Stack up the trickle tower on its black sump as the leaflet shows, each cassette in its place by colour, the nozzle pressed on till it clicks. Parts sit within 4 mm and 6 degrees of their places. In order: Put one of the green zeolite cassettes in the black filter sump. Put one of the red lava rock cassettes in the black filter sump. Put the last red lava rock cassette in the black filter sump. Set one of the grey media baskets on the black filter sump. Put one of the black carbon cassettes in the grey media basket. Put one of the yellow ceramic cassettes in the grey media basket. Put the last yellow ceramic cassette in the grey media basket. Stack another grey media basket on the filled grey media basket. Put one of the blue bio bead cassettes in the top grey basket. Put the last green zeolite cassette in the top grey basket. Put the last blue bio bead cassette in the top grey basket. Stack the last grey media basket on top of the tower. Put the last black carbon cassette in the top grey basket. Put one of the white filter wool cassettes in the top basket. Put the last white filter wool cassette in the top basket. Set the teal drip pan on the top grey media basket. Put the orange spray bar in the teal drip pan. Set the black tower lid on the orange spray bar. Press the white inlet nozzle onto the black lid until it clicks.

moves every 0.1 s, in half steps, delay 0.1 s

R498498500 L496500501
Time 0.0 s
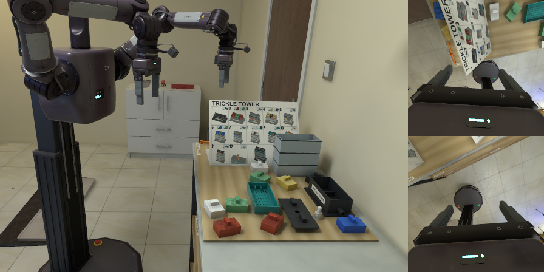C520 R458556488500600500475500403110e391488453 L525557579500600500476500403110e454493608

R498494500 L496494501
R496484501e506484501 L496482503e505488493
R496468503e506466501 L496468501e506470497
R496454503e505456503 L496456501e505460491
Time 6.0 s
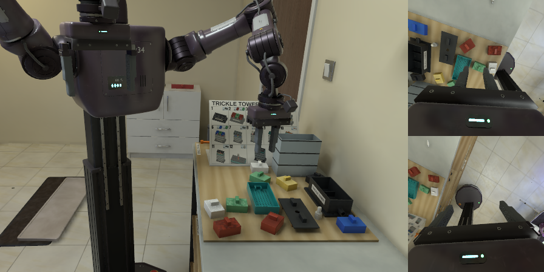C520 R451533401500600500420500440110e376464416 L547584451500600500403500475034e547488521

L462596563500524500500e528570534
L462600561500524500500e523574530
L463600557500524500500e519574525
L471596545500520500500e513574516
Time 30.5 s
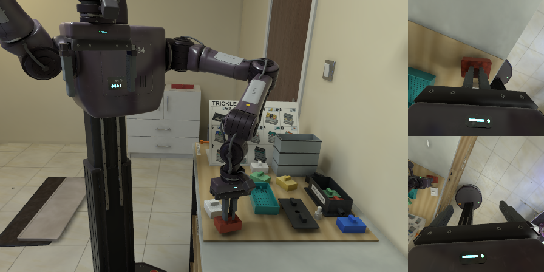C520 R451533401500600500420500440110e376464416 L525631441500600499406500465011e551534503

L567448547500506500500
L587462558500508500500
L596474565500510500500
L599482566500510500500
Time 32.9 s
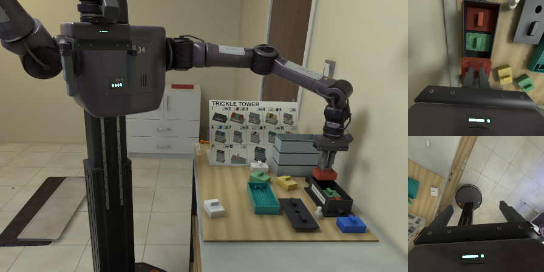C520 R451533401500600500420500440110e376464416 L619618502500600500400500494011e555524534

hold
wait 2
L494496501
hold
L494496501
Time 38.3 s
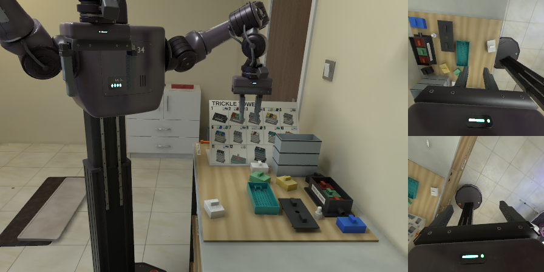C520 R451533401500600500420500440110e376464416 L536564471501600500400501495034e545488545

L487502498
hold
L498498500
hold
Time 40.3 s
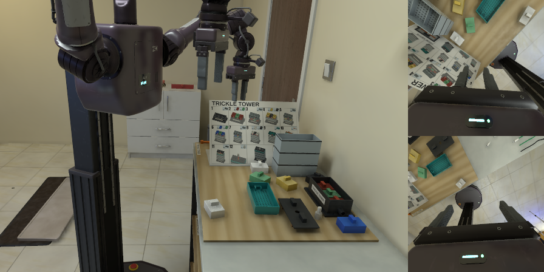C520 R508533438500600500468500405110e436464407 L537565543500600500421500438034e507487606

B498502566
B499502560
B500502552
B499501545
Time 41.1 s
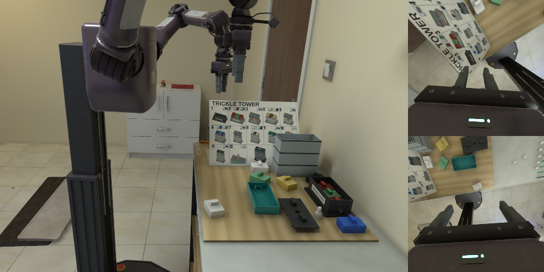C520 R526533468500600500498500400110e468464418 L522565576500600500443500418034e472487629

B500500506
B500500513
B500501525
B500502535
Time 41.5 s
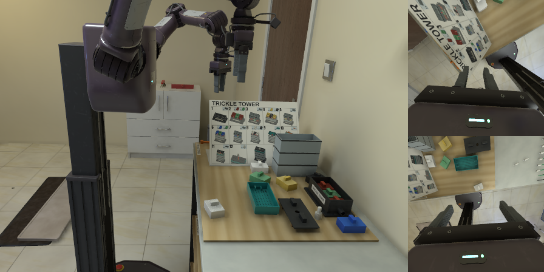C520 R527533470500600500501500400110e471464419 L520565579500600500446500416034e468487630

B501502544
B501501552
B501502559
B500502565
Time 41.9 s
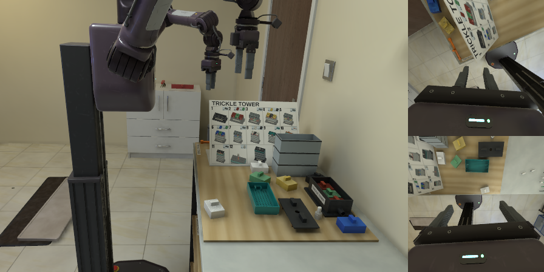C520 R533533487500600500516500401110e483464426 L509565593500600500459500409034e453487636

B500502570
B501502575
B501503576
B501503577
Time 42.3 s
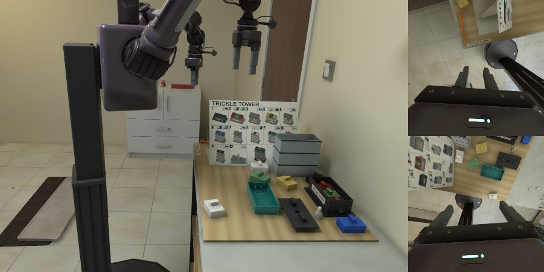C520 R536533513500600500537500407110e500464442 L490565611500600500480500402034e426487640

B501502577
B501502575
L497498494502500500500 B501502572
B501502568
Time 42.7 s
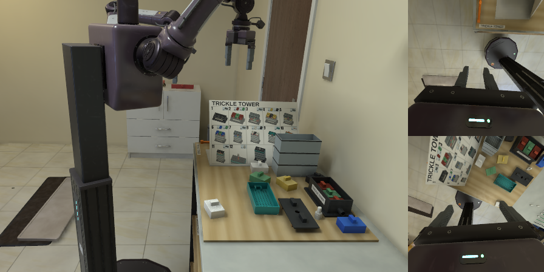C520 R533533540500600500558500419110e516464463 L465565625500600500504500400034e396487638

L499498496 B500502562
B500502555
B501502547
B501501539
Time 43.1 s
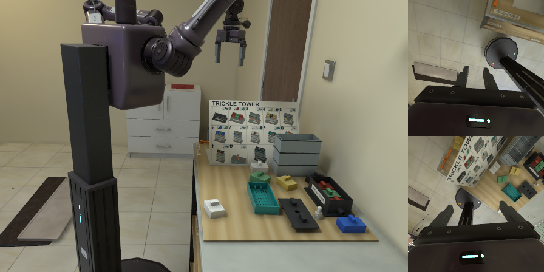C520 R526533561500600500572500431110e524464483 L444565631500600500522500402034e372487630

B500501529
B500501519
B500500509
L499498496
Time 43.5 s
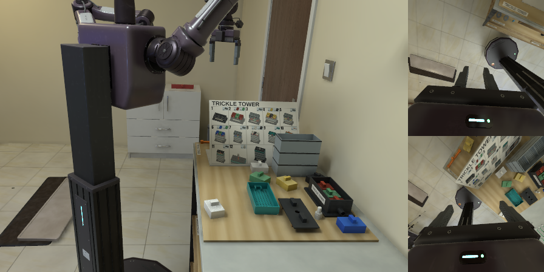C520 R522533569500600500578500437110e526464493 L434565633500600500530500405034e362487625

hold
hold
hold
hold
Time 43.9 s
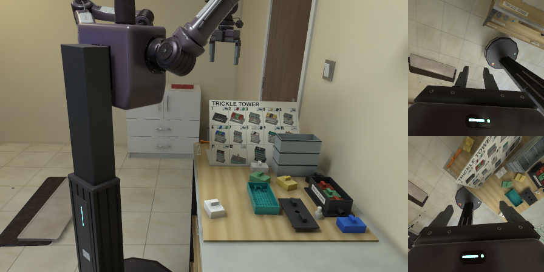C520 R523533569500600500578500437110e526464493 L435565632500600501530500405034e361487625

hold
R499498496
R505498493
R511494492502502500500
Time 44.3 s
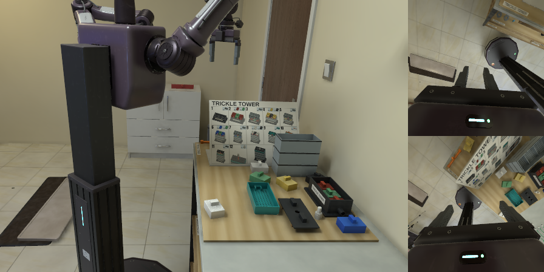C520 R523533569500600500578500437110e526464493 L434565633500600500530500405034e361487625

R518492489504504499500
R526490485506504499500e497500482
R531486482506506499500e494498477
R537484477506508499500e495500472
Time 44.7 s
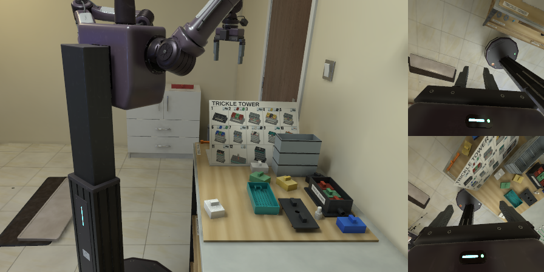C520 R528531567500600503576502435110e526464490 L434565633500600500530500405034e361487625

R542484473508508499500e496502466
R547482468510508498500e497504460
R550482463510508498500e497508456
R552484459512510500500e496512454
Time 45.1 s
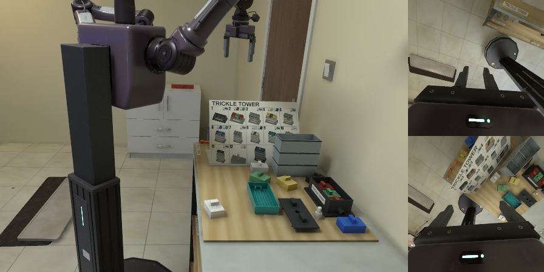C520 R538527561501600509572506430110e526465481 L434565633500600500530500405034e361487625

R553484454513510502500e496514450
R554486450513508502500e496518450
R554492448514508502500e497524448
R552498447517508503500e496530444
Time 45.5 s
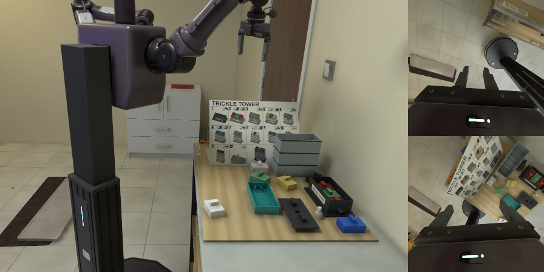C520 R550525551500598520567514427110e525469469 L435565632500600500530500405034e361487625

R547504445517506505500e499536445
R544512446517504505500e501542449
R540518449517504507500e504546451
R533526456518502509500e504552455
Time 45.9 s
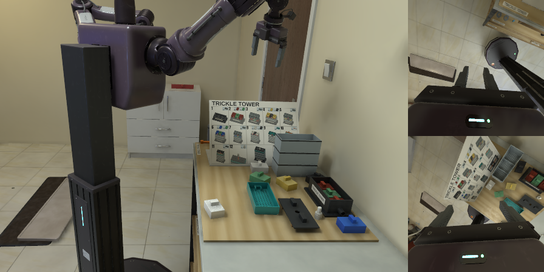C520 R561526539497594533562528427110e524478455 L435565632500600500530500405034e361487625

R526536463520498509500e507558460
R520542472520494509500e510562466
R513546484520490509500
R505552495518488509500
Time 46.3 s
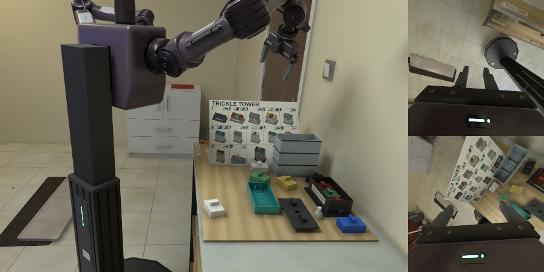C520 R567535532489587547562543434110e526491445 L435565632500600501530500405034e361487625

R497556509518484509500e523568490
R490558522519480507500e529570503
R482556536517476505500e532568511
R475554545515474506500e536560520
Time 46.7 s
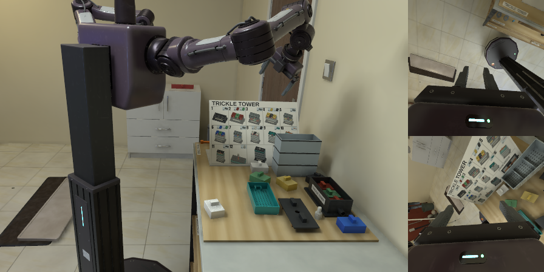C520 R567548536476578557567556451110e530507443 L435565632500600501530501405034e361487625

R469550554515472504500e540558532
R462544561514468500500e540552542
R454540565514466498500e538544546
R450536565511466496500e537534552 Le502498500
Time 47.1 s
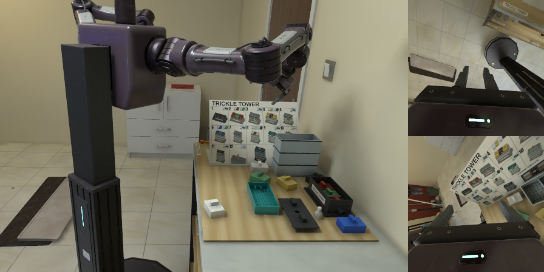C520 R560559548461571558574562475110e538519449 L435565632500600501530501405034e361487625

R450530565509464492500e538522558
R447526568510458486500e540512568
R448524562506460485500e534502569
R454522550503464483500e529492564
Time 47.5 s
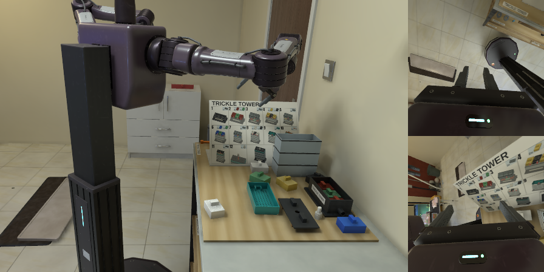C520 R549566563449570550582557502110e546524461 L435565632500600501530501405034e361487625

R459516544503464481500e525476561
R465516534501464480500e521466561
R474514527498466478500e517466562
R481514521496468476500e512458559
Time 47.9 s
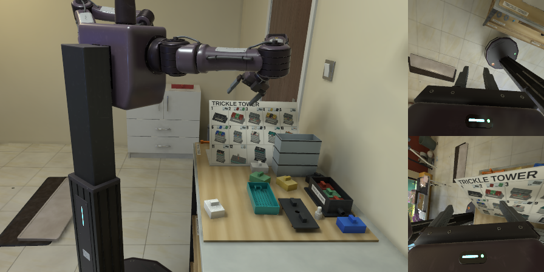C520 R541570572448578536585545526110e551519474 L435565632500600501530501405034e361487625

R490512514496470474500e505452554
R501508508496474474500e500450547
R509504503493476473500e497450543
R516500497493476473500e493450542
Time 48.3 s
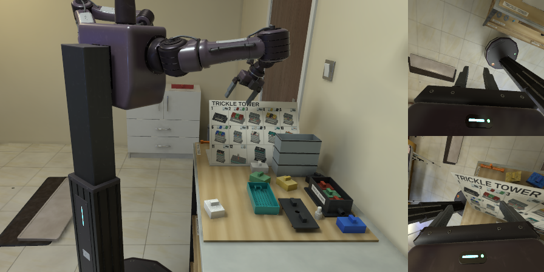C520 R541573576458588522585530544110e553509485 L435565633500600501530501405034e361487625

R523498494494480475500e488446537
R529494491494482475500e485446531
R532490486492484475500e484452527
R534488484492488477500e484456525
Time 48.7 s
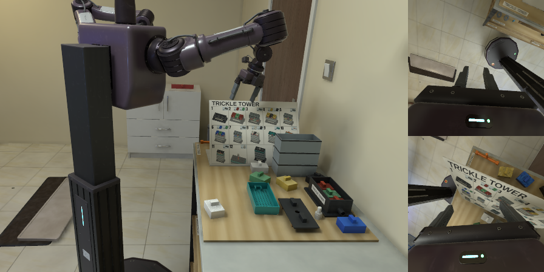C520 R547572574473596512581516556110e550498492 L435565632500600501530501405034e361487625

R536486484492490479500e483460521
R534484484493490481500e481462519
R532484484493492483500e482466515
R530482485495494483500e484468513
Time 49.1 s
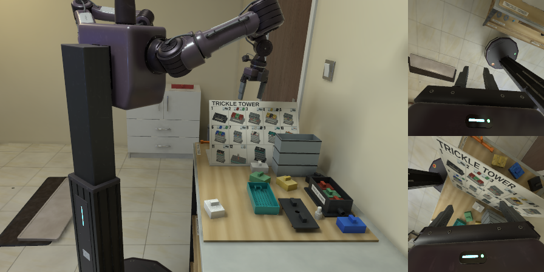C520 R555569571488599505578507562110e546489495 L435565632500600501530500405034e361487625

R526484485496496487500e486474511
R522486486496496489500e486478513
R516488489496498490500e490484510
R510490490497498494500e493490509
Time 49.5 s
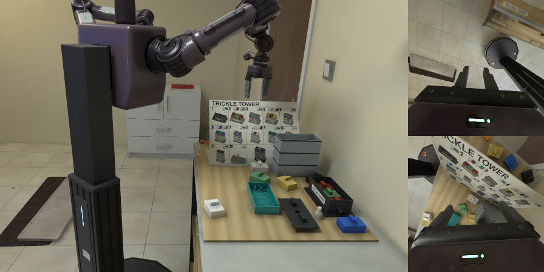C520 R561566569498600501576501565110e543483496 L435565632500600501530500405034e361487625

R507494493e495494509
R501498496500500498500
hold
R498498498
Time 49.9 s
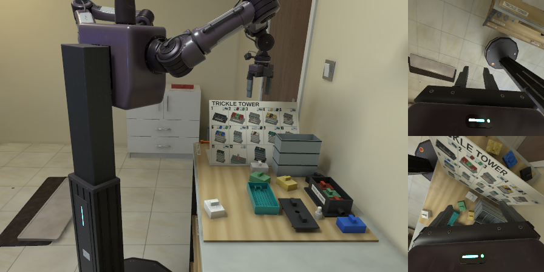C520 R562565568500600500576500565110e542481496 L435565632500600501530500405034e361487625

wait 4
R497498496
hold
R497498496
hold
hold
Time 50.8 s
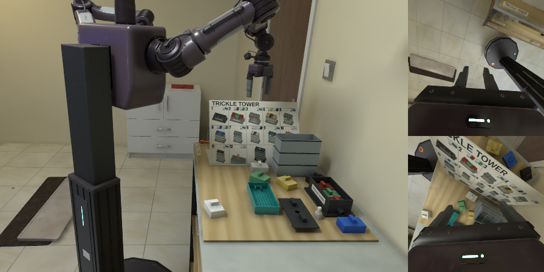C520 R562565568500600500576500565110e542481496 L435565632500600501530500405034e361487625

R522510486498488498494
R548522473495474495500
R573534463495460493500
R590542454495450493500e518530499
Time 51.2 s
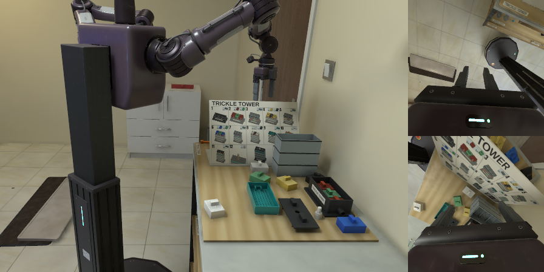C520 R569568564503600498566500575104e542481496 L434565633500600501530500405034e361487625

R599546449494448491500e529550491
R603546448496446489500e528554485
R601548450496444487500e525558481
R597548453498446486500e525562480
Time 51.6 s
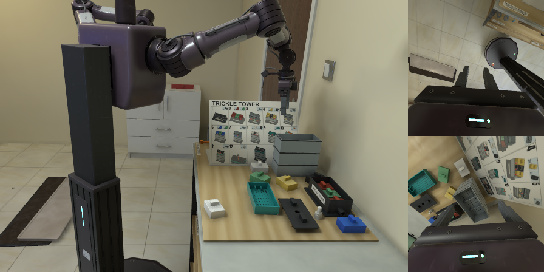C520 R592579554511599497530500595104e547490494 L435565632500600501530500405034e361487625

R584544459500452488500e521560480
R567540466500460490500e513548484
R543534478501476492500e509534494
R521524490501490496500e508530501
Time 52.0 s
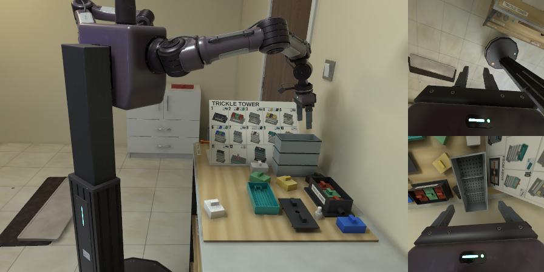C520 R609589545518598501497500600104e551503488 L435565632500600501530501405034e361487625

R506512497
R500502498500500498500
hold
hold
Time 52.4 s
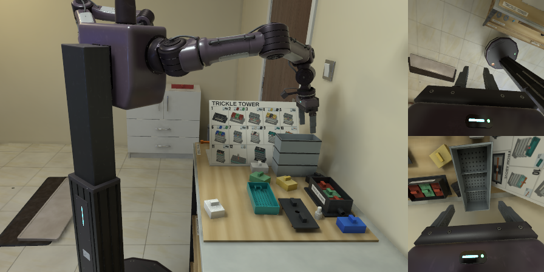C520 R612592545520598501494500600104e552507487 L435565632500600501530501405034e361487625

R496498499
hold
R496508501
R494524501
R494536501
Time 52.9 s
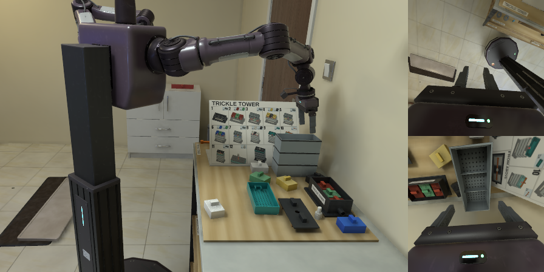C520 R611593545520598501495500600104e552507487 L435565632500600501530501405034e361487625

R496542501
R496542499e506528509
R496540499
R497532496
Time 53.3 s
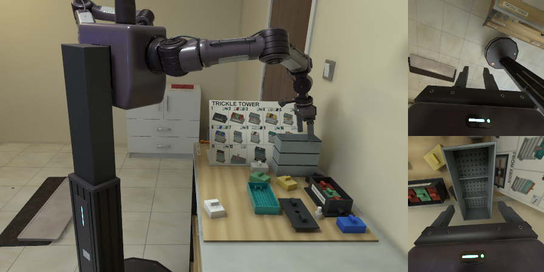C520 R611602545520598501494500600104e553511488 L435565632500600501530501405034e361487625

R498520498
R496512499
hold
R498498500
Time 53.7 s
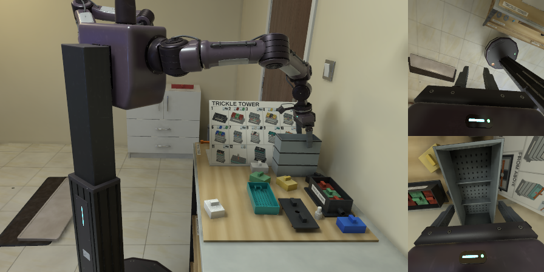C520 R611608545520598501495500600104e554514489 L435565632500600501530501405034e361487625

hold
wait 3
R496496499
hold
hold
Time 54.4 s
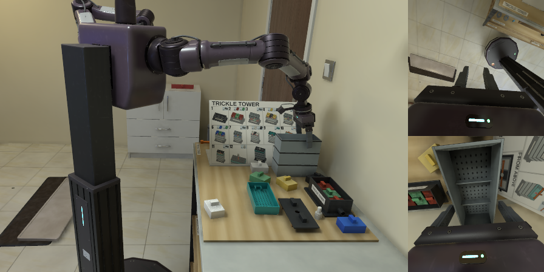C520 R611608545520598501495500600104e554514489 L435565632500600501530501405034e361487625

hold
R498498500500500500460
R496498501500500500460
R496498499500500500460
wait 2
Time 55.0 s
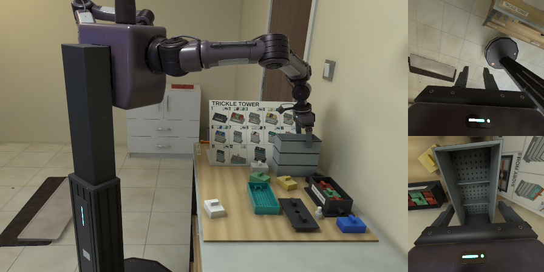C520 R611608545520598501495500600104e554514489 L435565632500600501530501405034e361487625

R498498498500500500460
R498498500500500500460
R498498500500500500490
R496486499500500500490
